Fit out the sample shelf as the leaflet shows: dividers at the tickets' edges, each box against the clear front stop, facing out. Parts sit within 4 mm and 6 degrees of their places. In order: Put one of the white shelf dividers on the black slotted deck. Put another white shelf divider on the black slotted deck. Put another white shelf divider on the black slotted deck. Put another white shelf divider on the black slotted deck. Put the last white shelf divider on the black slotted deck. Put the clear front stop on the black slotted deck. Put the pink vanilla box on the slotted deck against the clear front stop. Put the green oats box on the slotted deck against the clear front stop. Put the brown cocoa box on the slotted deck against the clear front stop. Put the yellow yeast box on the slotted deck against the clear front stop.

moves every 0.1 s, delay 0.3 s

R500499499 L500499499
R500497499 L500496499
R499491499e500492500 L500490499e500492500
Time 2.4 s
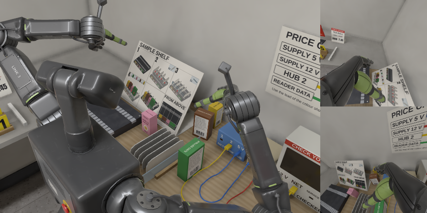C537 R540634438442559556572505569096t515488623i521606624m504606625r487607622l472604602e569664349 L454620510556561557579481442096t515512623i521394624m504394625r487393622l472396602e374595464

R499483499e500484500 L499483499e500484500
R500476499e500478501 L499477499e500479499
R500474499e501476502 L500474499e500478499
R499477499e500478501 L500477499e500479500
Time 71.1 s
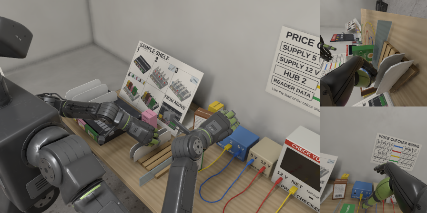C537 R543655429518573566575446539096t515488623i521606624m504606625r487607622l472604602e498663319 L494700460553568552433495574000t506456623i523452623m506446626r490460559l479460553e386679485

hold
L499499500r499499499
Lr500498499
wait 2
Lt509488496
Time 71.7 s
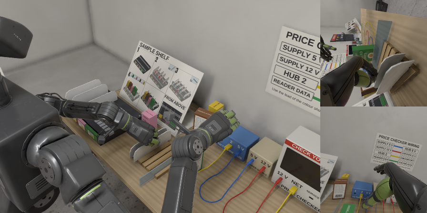C537 R543655429518573566575446539096t515488623i521606624m504606625r487607622l472604602e498663319 L494700460553568552433495574000t507456623i523453623m506446626r490457556l478458551e387679485

Lt509491497i500499500m499507496r500501502l500501501
Lt508500500i500494502m500501498r500502505l501501504
Lt508508501i501490502m500496499r500501506l501502507
Lt508509502i501490502m500496499r500502508l500501504
Lt508509502
Lt509507501l500500502
Lt510504501r500500502
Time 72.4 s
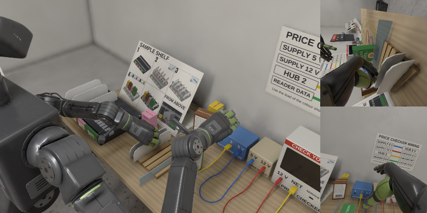C537 R543655429518573566575446539096t515488623i521606624m504606625r487607622l472604602e498663319 L495700461553567552433495574003t509461623i524444625m506443625r490458562l479460557e387679485

Lt511502500r500500501
L497504500499500501500t511500500l500500501
L496508501498500502500t511499500
L496504501t512498501
L497498501t514498501
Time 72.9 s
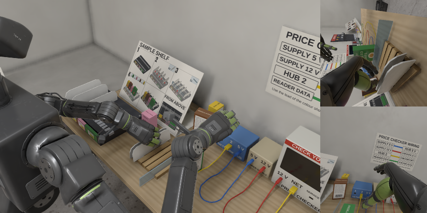C537 R543655429518573566575446539096t515488623i521606624m504606625r487607622l472604602e498663319 L495699461553567552433495575012t511468624i524441626m506441625r490460566l478460558e387679485

L497493501498500501500t515498501l501501501
L496491501497500499500t512498500
L496492501497500497500t506498500
L496495502498500497500t501498500
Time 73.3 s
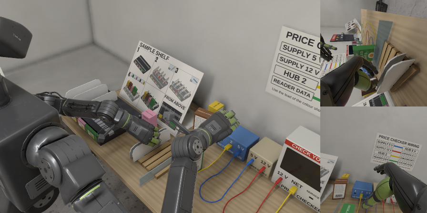C537 R543655429518573566575446539096t515488623i521606624m504606625r487607622l472604602e498663319 L494698461552568551434495575011t515467625i524441626m506441625r490460566l478460559e387678486

Lt494499500
Lt491500500
L499498500
hold
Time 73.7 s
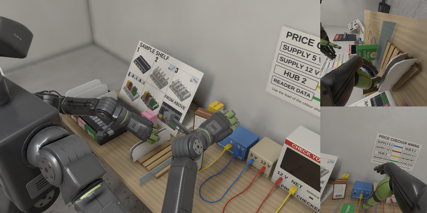C537 R543655429518573566575446539096t515488623i521606624m504606625r487607622l472604602e498663319 L493696462554569549434499575009t524465625i524441626m506441625r490460566l479461560e385678487

hold
hold
hold
hold
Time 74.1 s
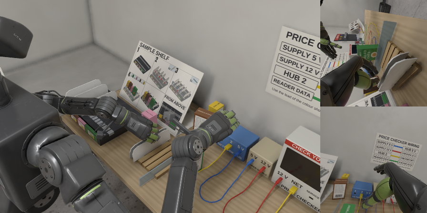C537 R543655429518573566575446539096t515488623i521606624m504606625r487607622l472604602e498663319 L493696462554569549434499575009t516465625i524441626m506441625r490460566l479461560e385678487

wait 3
L497499501
L495500504500499501500
L492501507501499502500
L490501509502500502500
L491502508501500502500
L493503506
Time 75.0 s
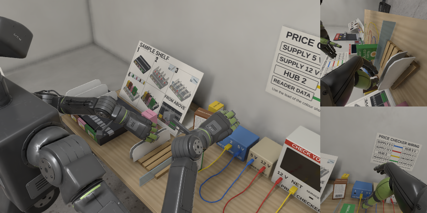C537 R543655429518573566575446539096t515488623i521606624m504606625r487607622l472604602e498663319 L491696463553569549433498574009t516465625i524441626m506441625r490460566l479461560e384677488

L496503502501500501500
L499505500
L502505497
L503504496
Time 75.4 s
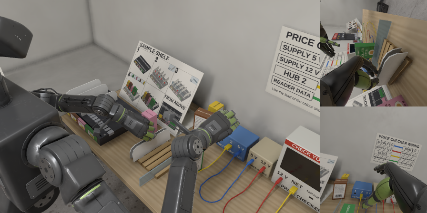C537 R543655429518573566575446539096t515488623i521606624m504606625r487607622l472604602e498663319 L489697466552569550433496574009t516465625i524440626m506441625r490460566l479461560e382677490

L503502495
L504497494
L503494494
L503493494
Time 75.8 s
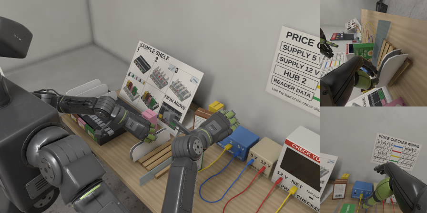C537 R543656429518573566575446539096t515488623i521606624m504606625r487607622l472604602e498663319 L491699464551570550433495574009t515465625i524441626m506441625r490460566l479461560e384677488

L504497494
L504501495
L501506497
L499508498
